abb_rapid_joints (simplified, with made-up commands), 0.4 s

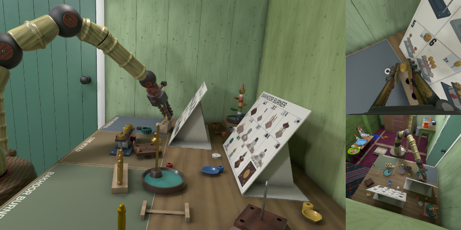R joints -43 25 24 77 44 17 125, 606 612 80, 34 60 -73, 86 -50 -1, 22. Torso joints 39. Base. Camera 658 -678 374, -2 97 -22, 100 3 6
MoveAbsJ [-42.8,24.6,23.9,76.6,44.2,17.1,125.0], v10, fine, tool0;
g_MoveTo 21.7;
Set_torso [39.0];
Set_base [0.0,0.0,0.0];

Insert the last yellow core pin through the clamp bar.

MoveAbsJ [-42.4,23.1,19.0,78.9,36.6,21.2,132.5], v150, fine, tool0;
g_MoveTo 11.9;
Set_base [-0.1,-0.2,0.0];
